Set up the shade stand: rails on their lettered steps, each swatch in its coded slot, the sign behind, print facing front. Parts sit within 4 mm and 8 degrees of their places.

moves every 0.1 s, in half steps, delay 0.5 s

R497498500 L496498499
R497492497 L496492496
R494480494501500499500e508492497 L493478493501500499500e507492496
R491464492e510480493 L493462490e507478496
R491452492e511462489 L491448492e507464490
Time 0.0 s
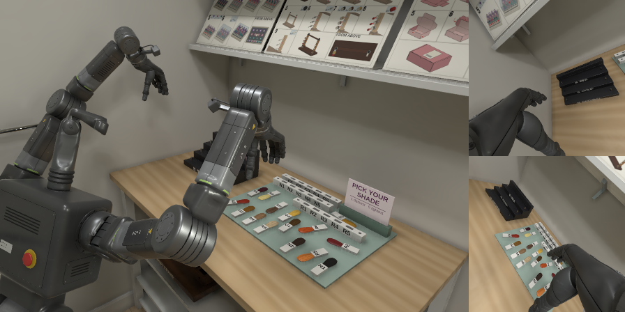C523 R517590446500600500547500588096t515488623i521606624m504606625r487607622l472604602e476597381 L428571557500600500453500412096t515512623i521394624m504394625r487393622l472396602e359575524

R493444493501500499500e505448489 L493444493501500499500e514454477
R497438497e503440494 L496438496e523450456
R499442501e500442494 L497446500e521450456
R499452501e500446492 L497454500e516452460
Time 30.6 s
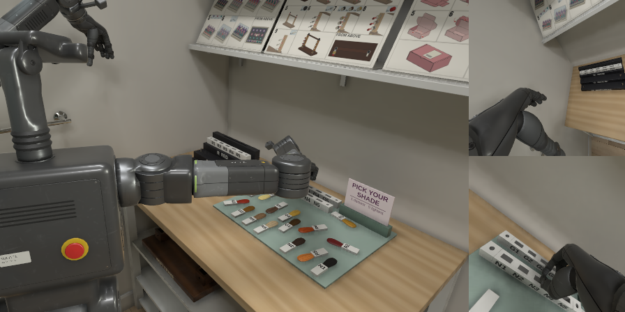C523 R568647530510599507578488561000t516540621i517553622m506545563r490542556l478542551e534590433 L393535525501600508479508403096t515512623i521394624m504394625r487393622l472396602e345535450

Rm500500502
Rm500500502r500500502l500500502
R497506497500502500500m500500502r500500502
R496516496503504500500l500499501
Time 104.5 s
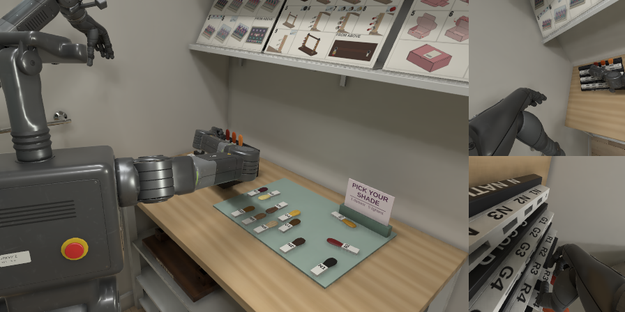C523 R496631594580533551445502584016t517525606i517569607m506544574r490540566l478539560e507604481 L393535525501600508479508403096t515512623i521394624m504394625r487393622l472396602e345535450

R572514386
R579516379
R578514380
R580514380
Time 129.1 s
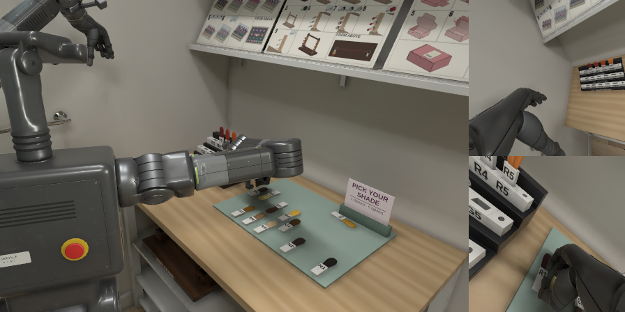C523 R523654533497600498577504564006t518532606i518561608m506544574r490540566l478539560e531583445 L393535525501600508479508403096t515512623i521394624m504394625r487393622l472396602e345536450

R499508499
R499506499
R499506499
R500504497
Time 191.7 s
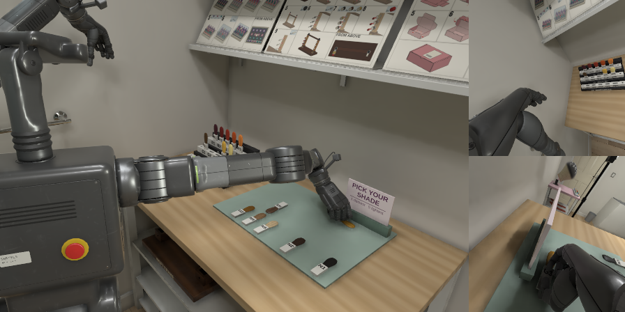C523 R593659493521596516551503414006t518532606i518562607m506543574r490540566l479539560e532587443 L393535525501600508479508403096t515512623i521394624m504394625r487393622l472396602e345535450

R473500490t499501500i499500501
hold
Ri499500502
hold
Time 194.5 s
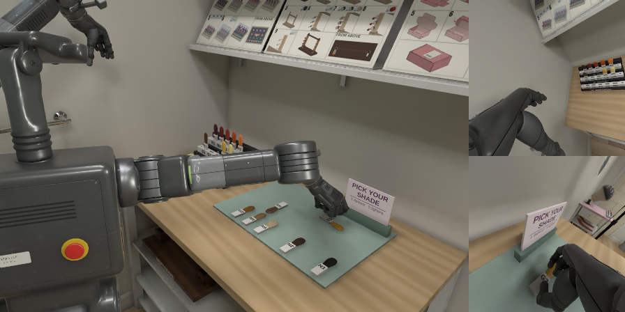C523 R584651489513596525587501450016t517525608i517568608m506543574r490540566l479539560e534575419 L393535525501600508479508403096t515512623i521394624m504394625r487393622l472396602e345536450

R501506499504442499500
R500506500504450499500
R501504499504462499500
R500508500504476499500
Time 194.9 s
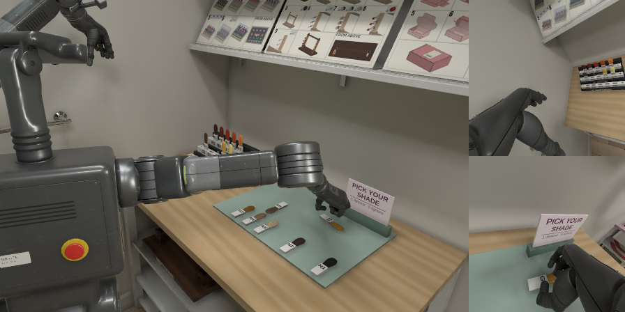C523 R584651488503595531600499492016t517525607i517569608m506543574r490540566l479539560e532571408 L393535525501600508479508403096t515512623i521394624m504394625r487393622l472396602e345536450

R499512501501490499500
R497510503500496500500
hold
hold
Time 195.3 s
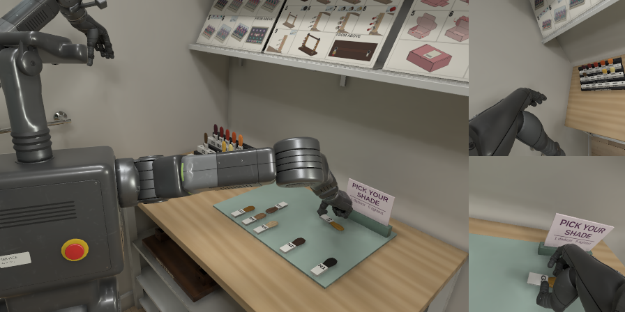C523 R584652488491594532595499532016t517525607i517569608m506543574r490540566l479539560e531568405 L394535525501600508479508403096t515512623i521394624m504394625r487393622l472396602e345536450

hold
R494510500
R494520500
R494526500
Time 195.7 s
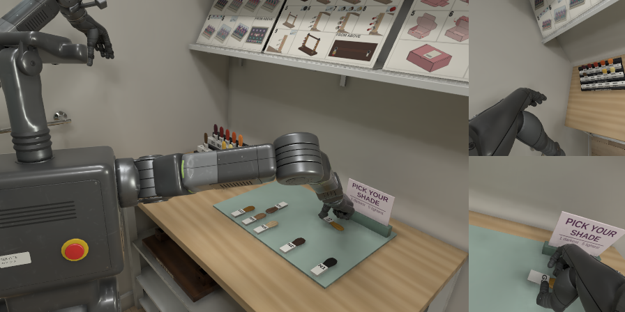C523 R584655488488594532591498542016t517525607i517569608m506543574r490540566l479539560e531568407 L394535525501600508479508403096t515512623i521394624m504394625r487393622l472396602e345536450

R497520500
R497514500
R497508500
R494504500
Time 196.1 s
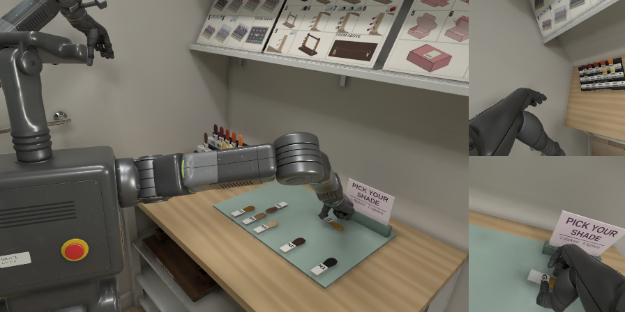C523 R584655488487594532591498542016t517525607i517569608m506543574r490540566l479539560e531568407 L393535525501600508479508403096t515512623i521394624m504394625r487393622l472396602e345536450

hold
hold
R497498500t501503500i501497500
Rt501505500i501495500
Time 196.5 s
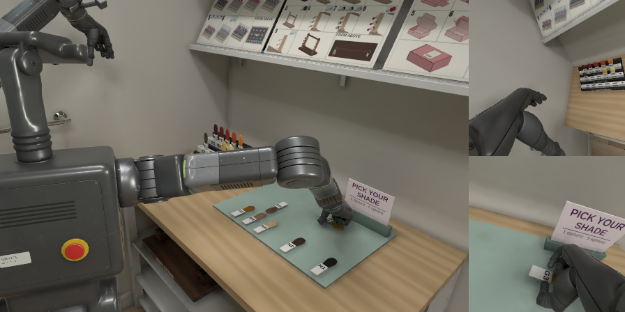C523 R584660488487594532591498542016t517525607i517569608m506543574r490540566l479539560e532570408 L394535525501600508479508403096t515512623i521394624m504394625r487393622l472396602e345536450

Ri501495500
Ri500495500
Rt500499499i500498499
Rt500502498i501496498m500500498r500500498l500500498
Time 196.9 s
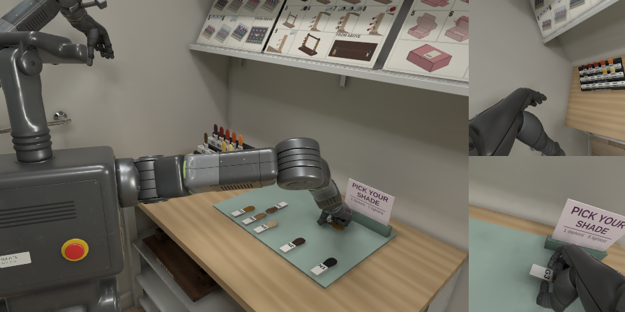C523 R584661488487594532591498542016t517525607i517569608m506543574r490540566l479539560e532571408 L394535525501600508479508403096t515512623i521394624m504394625r487393622l472396602e345536450

Rt500505497i501494497m500500497r500500497
Rt500506497m500500497r500500497l501500497
Rt501507497i501493497m500500497r500500497
R497492500i501492497m500500497r500500497l501501498
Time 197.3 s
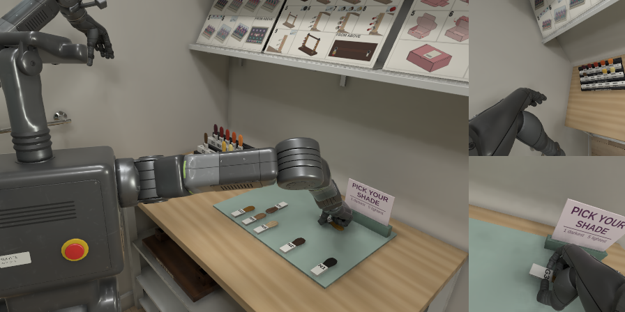C523 R584661488487594532591498542010t518528607i518564609m506543574r490540566l479539560e532571408 L394535525501600508479508403096t515512623i521394624m504394625r487393622l472396602e345536450

R497486500m500500497r500500497l501500498
R497480500m500500497r500500497l500500498
R496476501
R496474499t499507497m500500497r500501497l500500498
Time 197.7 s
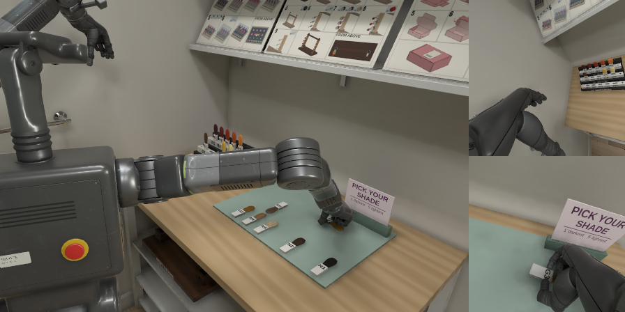C523 R584661488487594532591498542010t518529606i518564608m506543571r490540563l479539557e532571408 L394535525501600508479508403096t515512623i521394624m504394625r487393622l472396602e345536450

R496476499
R497484500m500500497l500501498
hold
Rm500501498r499501499
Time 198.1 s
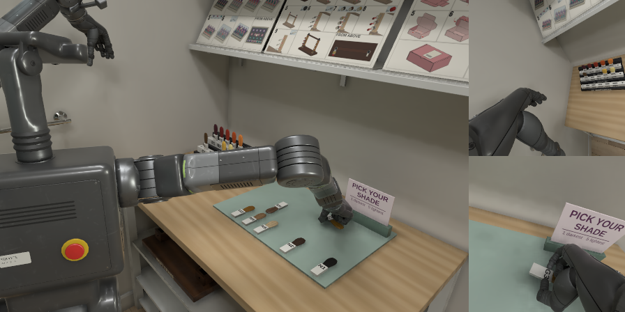C523 R584658488487594532591498542010t518529606i518564608m506544567r490540560l479540554e532570408 L394535525501600508479508403096t515512623i521394624m504394625r487393622l472396602e345536450

hold
Rm500501499r500501499l500501499
R490490502499498499500
R477480506497496497500
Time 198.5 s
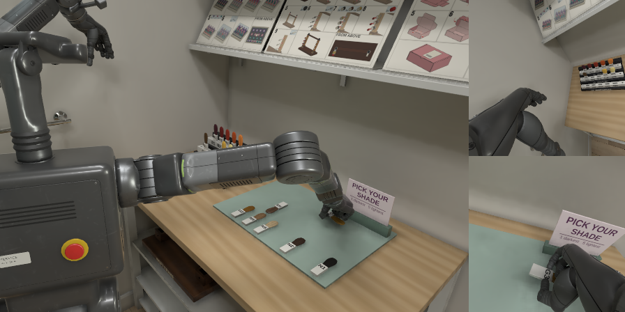C523 R584655488487594532591498542010t517529607i518564608m506544564r490541557l479540552e531567407 L393535525501600508479508403096t515512623i521394624m504394625r487393622l472396602e345536450

R455472515491490494500r500502499
R427472526484482490500
R399476541477472486500e497486503
R383476554473466482500
R378476568470460476500
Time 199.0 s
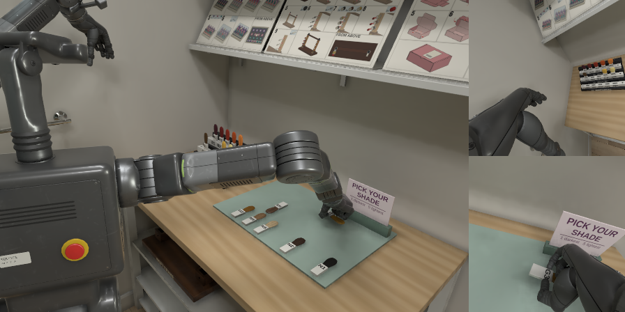C523 R583654488488594531590498543010t517529607i518564608m506545562r490542556l478542551e531567407 L394535525501600508479508403096t515512623i521394624m504394625r487393622l472396602e345536450

R381478577467456471500
R385478584468452466500
R391478584471452464500
R396478581475452462500
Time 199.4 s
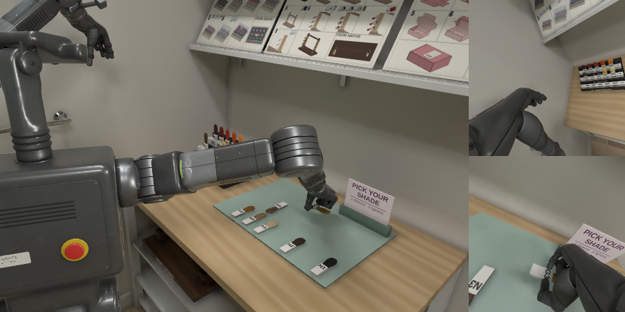C523 R568649494491598519583497555010t517529607i518564608m506545562r490543555l478542551e530563406 L393535525501600508479508403096t515512623i521394624m504394625r487393622l472396602e345535450

R399480578480454461500
R402480578482452458500
R405480578485452458500
R408480575489452456500
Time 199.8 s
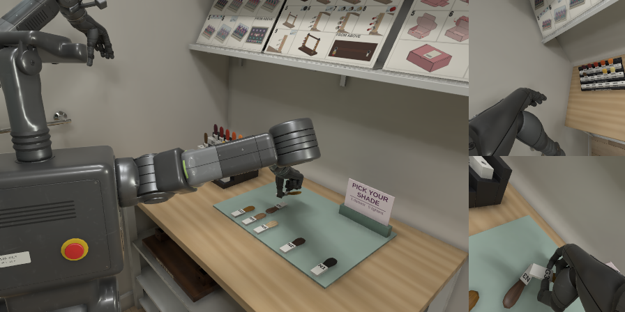C523 R546645508510599497562496579010t517529607i518564608m506545562r490543555l478542551e531562417 L393535525501600508479508403096t515512623i521394624m504394625r487393622l472396602e345535450

R408482575494452455500
R411482575498454453500
R412482576501454453500
R411482580505452455500
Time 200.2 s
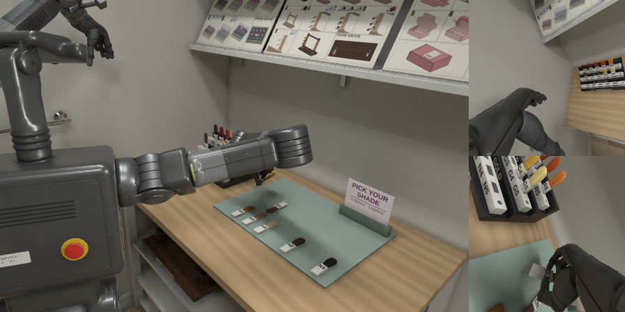C523 R527641523539592492531495595010t517529607i518564608m506545562r490543555l478542551e532571433 L393535525501600508479508403096t515512623i521394624m504394625r487393622l472396602e345535450

R409480585508452455500e460570564
R412480587512452456500e457556559
R416480595516452457500e455546554
R429482599518456462500
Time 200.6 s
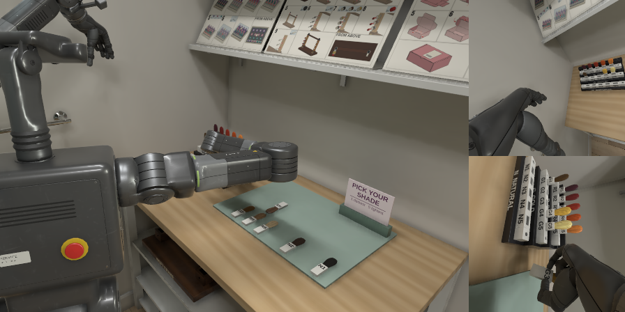C523 R510637539566575506498494600010t517529607i518564608m506545562r490543555l478542551e530588450 L393535525501600508479508403096t515512623i521394624m504394625r487393622l472396602e345535450

R445482603519460469500
R465488597517468474500
R486498584514474480500
R504508559510482487500
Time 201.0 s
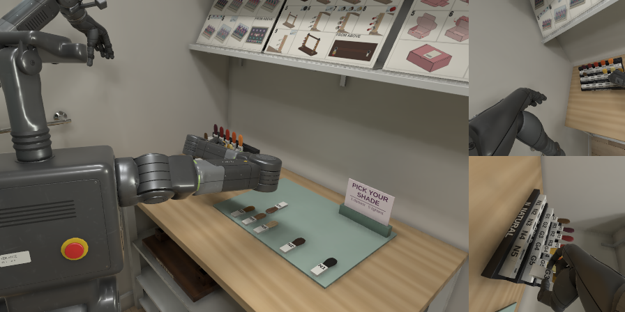C523 R493633558579551533464495593010t517529607i518564608m506545562r490543555l478542551e521603464 L393535525501600508479508403096t515512623i521394624m504394625r487393622l472396602e345535450

R516512535
R516510515
R509504503501498501500
R503500497
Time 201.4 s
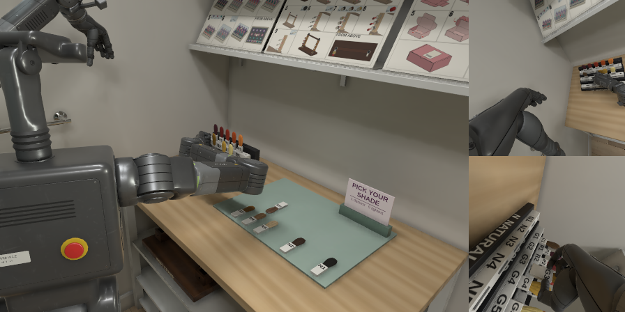C523 R483629579577529557442495581010t517529607i518564608m506545562r490543555l478542551e513610472 L393535525501600508479508403096t515512623i521394624m504394625r487393622l472396602e345535450

hold
hold
hold
hold
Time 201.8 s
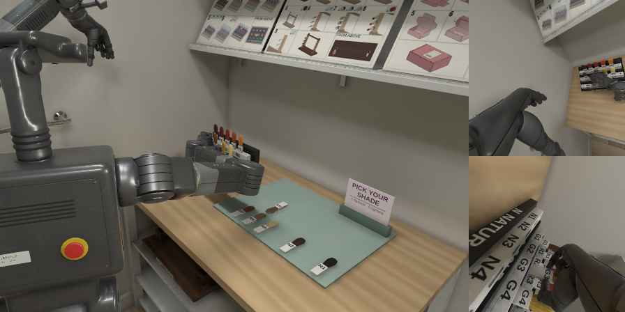C523 R485632586574524562437495577010t517529607i518564608m506545562r490543555l478542551e510612474 L394535525501600508479508403096t515512623i521394624m504394625r487393622l472396602e345535450

R500496497
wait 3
R501496496
Rt501506498i502491496
R503498497
R500502497501502501500
